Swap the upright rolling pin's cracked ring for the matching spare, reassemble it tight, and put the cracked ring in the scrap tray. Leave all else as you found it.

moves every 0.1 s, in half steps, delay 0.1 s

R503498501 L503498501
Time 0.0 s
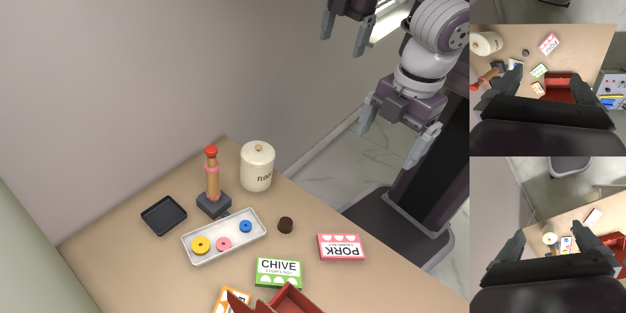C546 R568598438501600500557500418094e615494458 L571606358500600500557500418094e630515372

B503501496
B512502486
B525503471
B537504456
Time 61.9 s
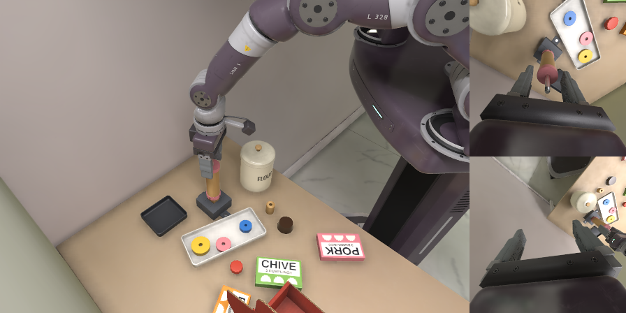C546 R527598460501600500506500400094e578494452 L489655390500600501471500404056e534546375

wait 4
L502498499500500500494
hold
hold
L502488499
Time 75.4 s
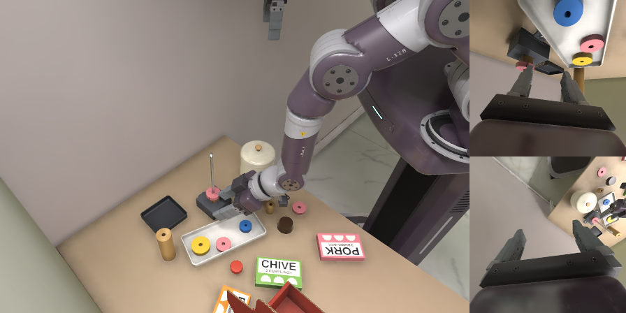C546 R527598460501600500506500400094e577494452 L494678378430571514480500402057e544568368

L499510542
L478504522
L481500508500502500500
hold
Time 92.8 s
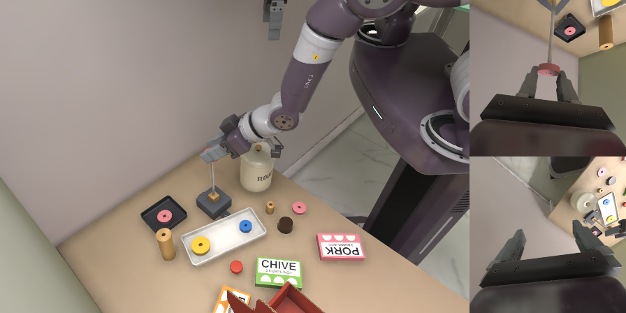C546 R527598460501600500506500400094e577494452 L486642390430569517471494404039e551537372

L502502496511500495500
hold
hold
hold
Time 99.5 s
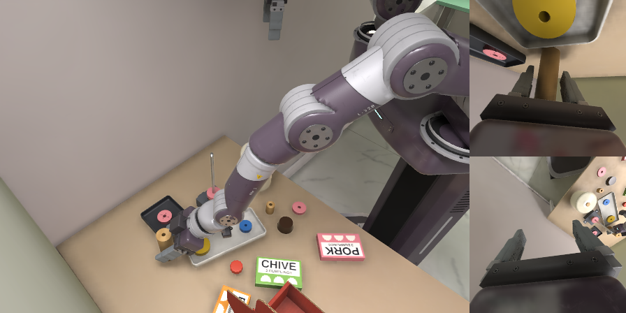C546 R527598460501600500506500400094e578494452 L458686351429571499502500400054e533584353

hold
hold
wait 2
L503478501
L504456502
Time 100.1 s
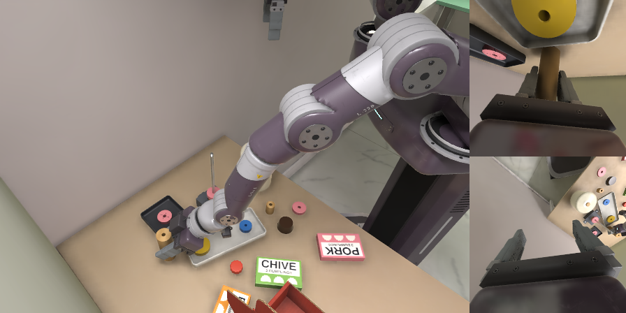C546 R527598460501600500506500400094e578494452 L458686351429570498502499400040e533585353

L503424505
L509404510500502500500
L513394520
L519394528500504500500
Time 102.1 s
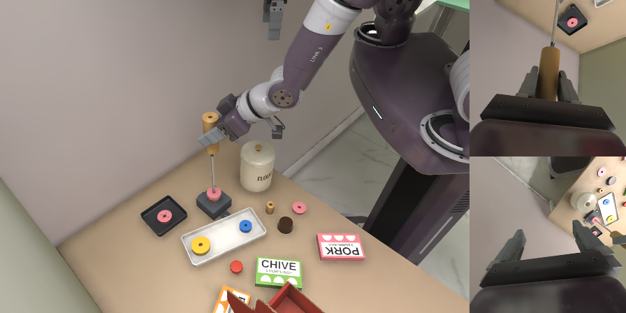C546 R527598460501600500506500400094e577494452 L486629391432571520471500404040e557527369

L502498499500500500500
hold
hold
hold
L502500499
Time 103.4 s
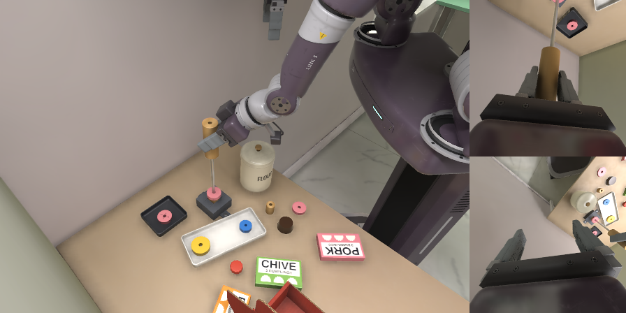C546 R527598460501600500506500400094e577494452 L486633391432571520471500404040e555530369

L500504500498500497500
L498506501495500489500
L497504499499500488500
L502502496508500497500
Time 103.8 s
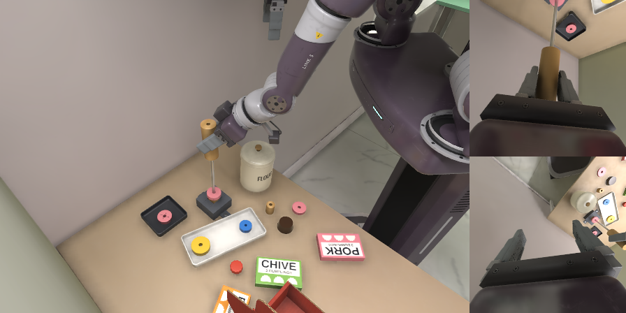C546 R527598460501600500506500400094e578494452 L485634391436574519471499404040e554530370

L506498494516500506500
L508498497512500511500
Re500498500 L509498499503500515500e512516499
L508496502493500519500
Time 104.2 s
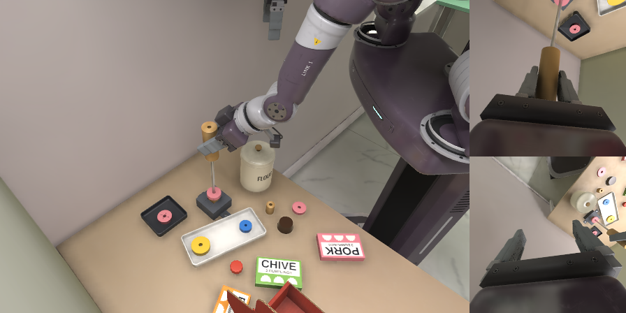C546 R527598460501600500506500400094e578494452 L485634390433570524471505404040e553531368

L505498504486500512500
L501500504483500500500
L499500506483498492500
L499500503496500491500
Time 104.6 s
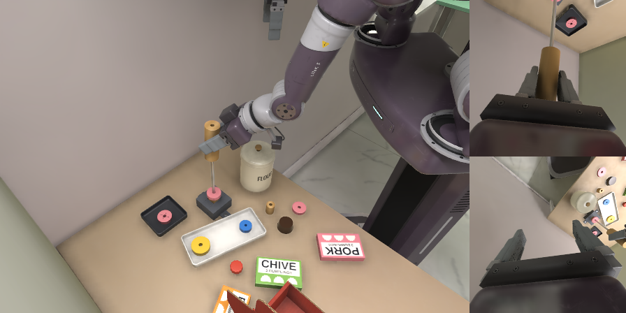C546 R527598460501600500506500400094e577494452 L486635391429568518471495405040e555533370

L502502496509500492500
L503502493511500495500
hold
hold
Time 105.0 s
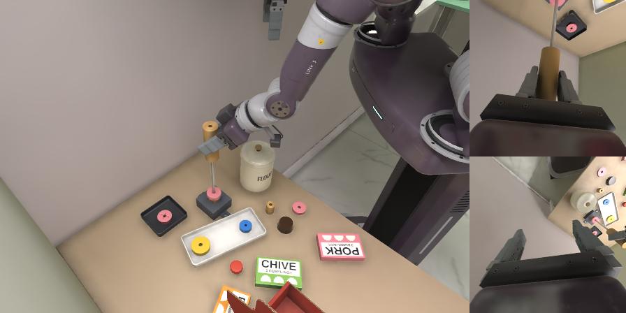C546 R527598460501600500506500400094e577494452 L486635391433571520471499404040e555532370

hold
L502518499501500502500
L502544499
L502574499
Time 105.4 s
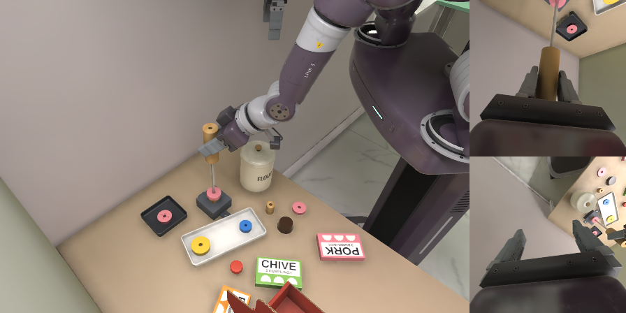C546 R527598460501600500506500400094e577494452 L486638391432571520471499404040e554533370

L502594499
L502606499
L504602499
L504584499
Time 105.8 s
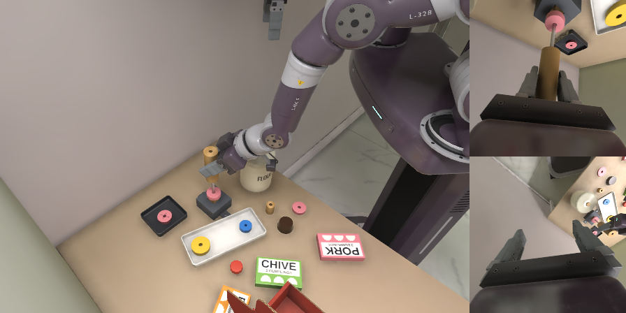C546 R527598460501600500506500400094e577494452 L485658391432571520471499404040e547549372

L504558499
L503534498
L503520498
L502510499
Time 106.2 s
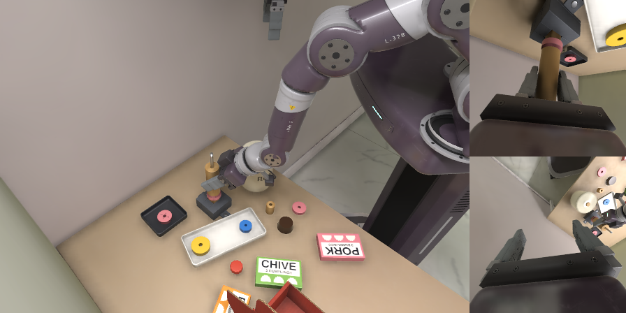C546 R527598460501600500506500400094e578493452 L485670391432571520471499404040e544562373

hold
hold
L502500499499500498511
hold
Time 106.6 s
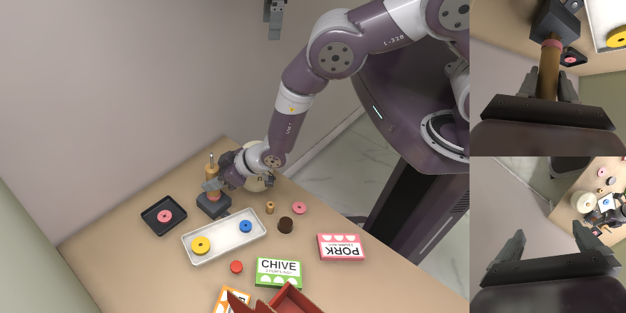C546 R527598460501600500506500400094e577494452 L485670391432570520471499404041e543563373

L503496501
L504496499
hold
hold
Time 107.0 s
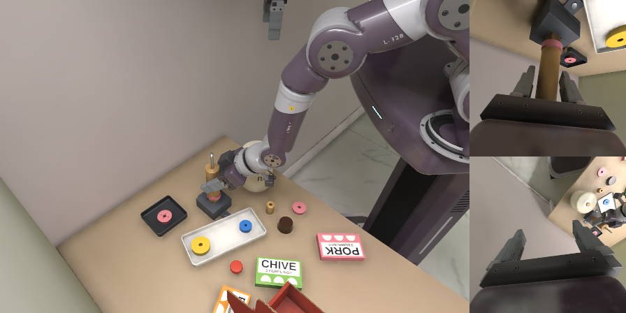C546 R527598460501600500506500400094e577494452 L486670391432571520471499404051e543562373

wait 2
L511498498
L522498493
L535498488
L550500485501500497508
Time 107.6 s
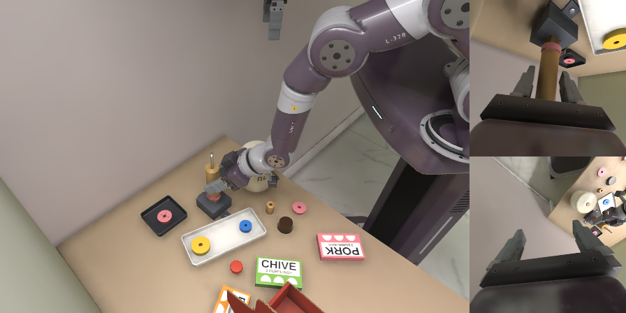C546 R527598460501600500506500400094e577494452 L487670390432571520471499404051e544562373

L574502484498502489500
L593506481494504480500
L600510483489506473500
L594512489489508469500
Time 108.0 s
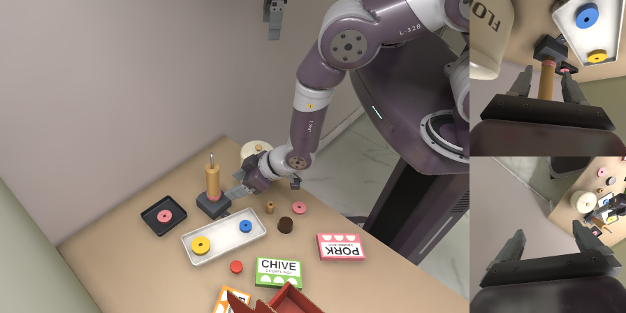C546 R527598460501600500506500400094e577494452 L504671386440577519469499405059e547558372

L585514493488510467500
L577512496488510467500
L572512500488510467500
L570514501488512467500
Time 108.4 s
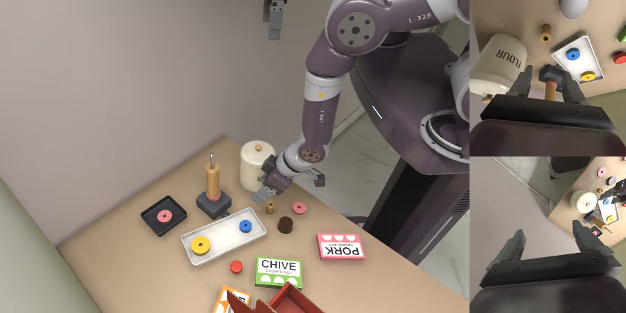C546 R527598460501600500506500400094e577494452 L521673385460590515463498407059e549552374

L570516501486512468500
L572518502486514468500
L573522504487516470500
L575528505487518473500
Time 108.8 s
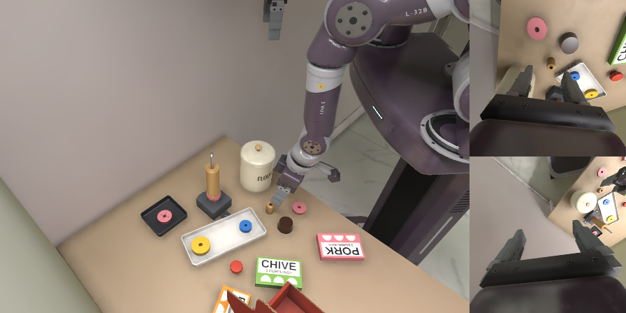C546 R527598460501600500506500400094e577494452 L536677385482598508454499411059e550551378

L571540505488520475500
L561548507488518479500
L537546504494510487500
L514536500498504494500
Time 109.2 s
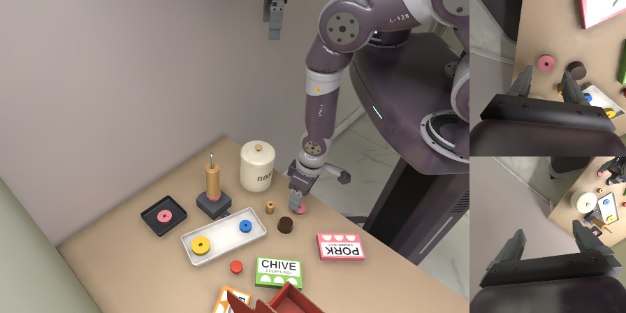C546 R527598460501600500506500400094e577494452 L549686386498600500443499418059e550558385

L503522498
hold
hold
hold
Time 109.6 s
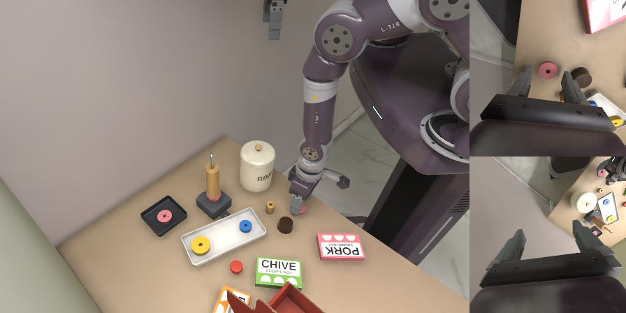C546 R527598460501600500506500400094e577494452 L550690386500600500442500419059e550563386

L502512499
L501524497
L501526497
L501520497
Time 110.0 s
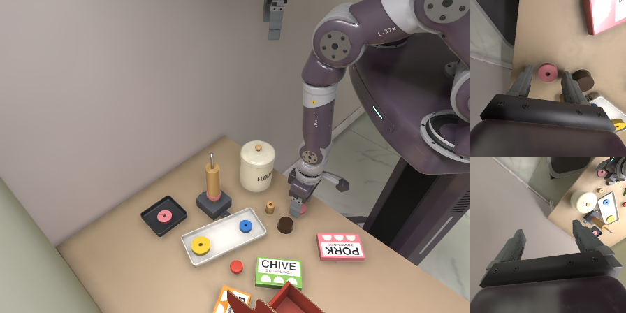C546 R527598460501600500506500400094e577494452 L550693386500600500442500418059e549565386

L502510499
hold
hold
L502498499500500500475
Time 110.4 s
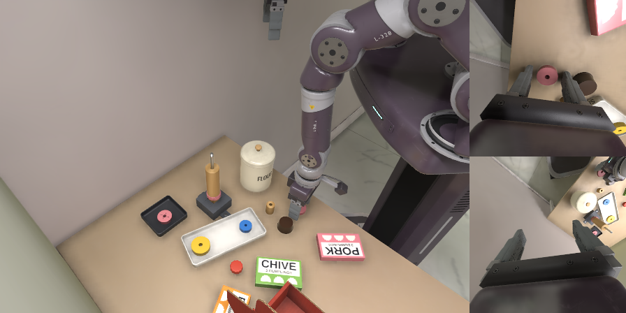C546 R527598460501600500506500400094e577494452 L550696386500600500442500418059e549568386

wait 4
L502498499500500500494
hold
hold
L500482500
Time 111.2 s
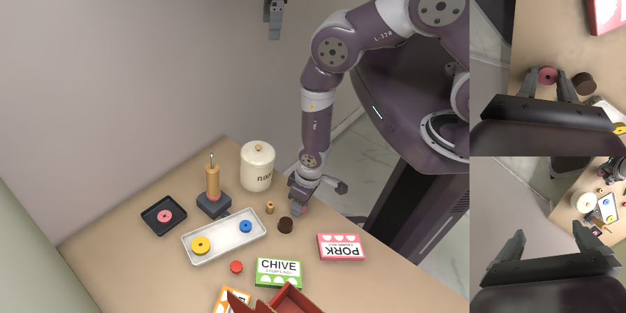C546 R527598460501600500506500400094e577494452 L550695386500600500442500418039e549568386

L496460501501498502500
L484434501501496502500
L471418500500494500500
L457412500499492498500
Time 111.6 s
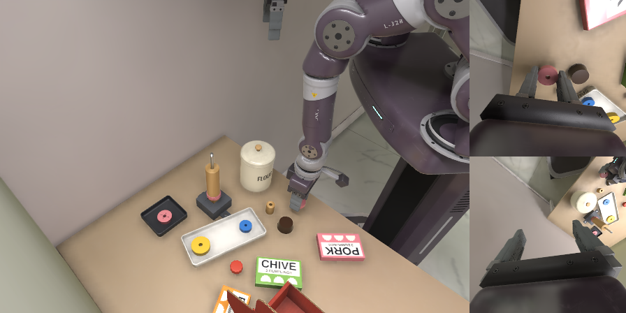C546 R527598460501600500506500400094e577494452 L548688386499600501443500418039e549561385

Re500502500 L445414501499490498500e479418487
Re500504500 L442422503499490498500e458426499
Re502504499 L442430503499488498500e446434505
L446444503500490500500
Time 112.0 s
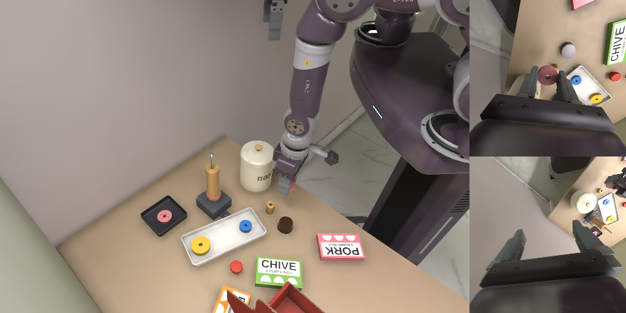C546 R527598460501600500506500400094e577494452 L536668387500600500449500414039e545544383

L460460501500492500500
L467468501500492500500
L471470500500492500500
L470470499500494500500
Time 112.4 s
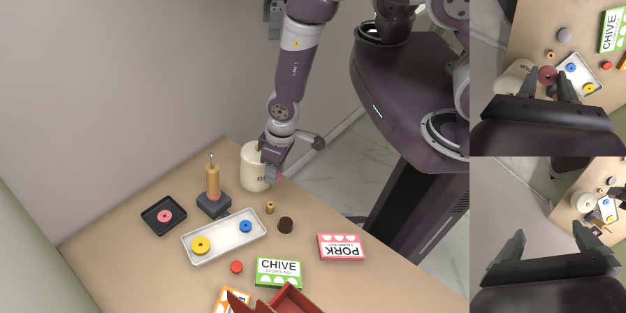C546 R527598460501600500506500400094e578494452 L528660387500600500455500411039e541535381

L455460501500492500500
L435446503500488500500
L420436503498486501500
L416436501498488501500
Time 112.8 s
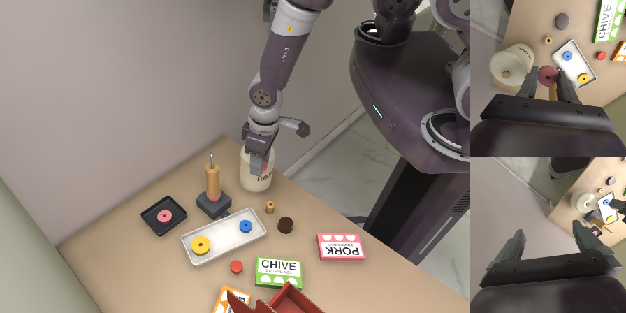C546 R527598460501600500506500400094e578494452 L519653388500600500460500408039e542530378

L415440502501488502500
L416444504501490502500
L420452503500492500500
L427462503498494501500
